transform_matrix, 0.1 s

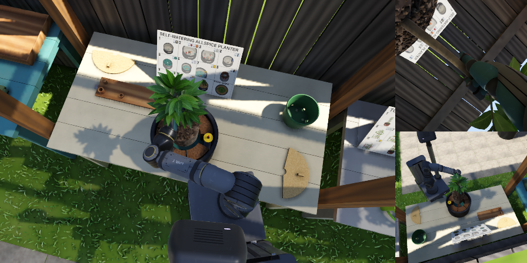R 390 133 468, 31 -94 -13, 95 31 4, 0, tips 54 81 66, 19 39 47, 4 38 45. Base. Camera 36 161 1395, 28 -4 -96, -14 -99 0
matrix: -0.001 0.951 0.309 0.390 0.132 0.307 -0.943 0.133 -0.991 0.040 -0.126 0.468; gripper: 0.000; thumb: 0.054 0.081 0.066; index: 0.019 0.039 0.047; middle: 0.004 0.038 0.045
base: 0.000 0.000 0.000

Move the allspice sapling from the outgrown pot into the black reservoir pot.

matrix: -0.007 0.951 0.308 0.389 0.154 0.306 -0.940 0.133 -0.988 0.041 -0.148 0.468; thumb: 0.054 0.080 0.067; index: 0.019 0.041 0.046; middle: 0.004 0.042 0.043
